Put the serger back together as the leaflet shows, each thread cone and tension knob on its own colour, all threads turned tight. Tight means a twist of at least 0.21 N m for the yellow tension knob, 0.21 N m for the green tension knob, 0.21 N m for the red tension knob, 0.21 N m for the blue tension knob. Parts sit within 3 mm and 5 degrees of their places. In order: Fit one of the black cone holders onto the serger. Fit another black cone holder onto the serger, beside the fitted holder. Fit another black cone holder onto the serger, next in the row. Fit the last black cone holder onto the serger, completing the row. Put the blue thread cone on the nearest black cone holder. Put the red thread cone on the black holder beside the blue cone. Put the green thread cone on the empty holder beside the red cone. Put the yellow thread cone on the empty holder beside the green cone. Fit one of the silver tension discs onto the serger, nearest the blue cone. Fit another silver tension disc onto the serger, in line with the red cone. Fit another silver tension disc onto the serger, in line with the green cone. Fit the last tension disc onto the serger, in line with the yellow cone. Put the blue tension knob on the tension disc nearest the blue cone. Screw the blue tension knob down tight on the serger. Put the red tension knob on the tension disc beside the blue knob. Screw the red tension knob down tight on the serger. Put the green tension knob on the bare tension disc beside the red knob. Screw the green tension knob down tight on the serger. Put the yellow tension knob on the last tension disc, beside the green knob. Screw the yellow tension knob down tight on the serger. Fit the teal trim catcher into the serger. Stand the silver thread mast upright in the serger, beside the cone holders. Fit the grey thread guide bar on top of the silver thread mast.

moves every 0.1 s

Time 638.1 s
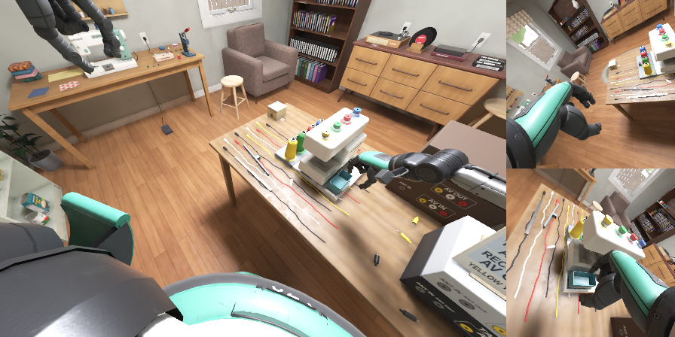C551 R579614330498600507477493597027t515516625i515574625m506543574r490540566l479539559e619550228 L429525334505599512466513407040t515481625i524426626m506426625r490460566l479460559e373535260 E520548

R479478476499520500500t500499500i500498500
R480476477499519500500t501507498i501490498m500501498r500500498l500500499
R482477480499517500500t500503500i500498500m500501500r500500501l500500501
R486482485498514500500t500506499i500495499r500501500l500500501
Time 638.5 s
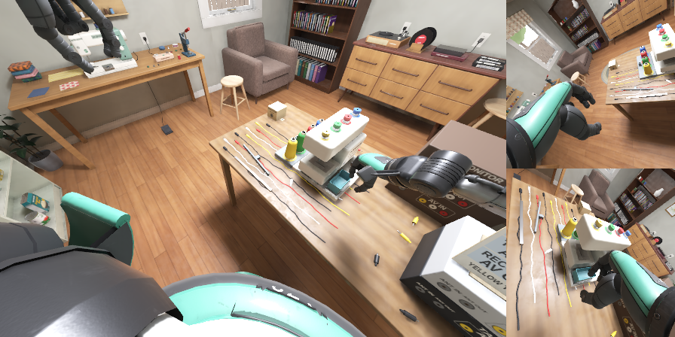C551 R571606322500600506501494600020t515521624i516568625m506544573r490540565l479539559e620549224 L429525334505599512466513407040t515481625i524426626m506426625r490460566l479460559e373535260 E520548

R490488490498510500500t501513498i501489498m500500498r500501498l500501498
R495494495t500499500i499502500m500500501r499500500l501500500
R499498498t500496501i499506501r500499501l500500501
Rl500500501
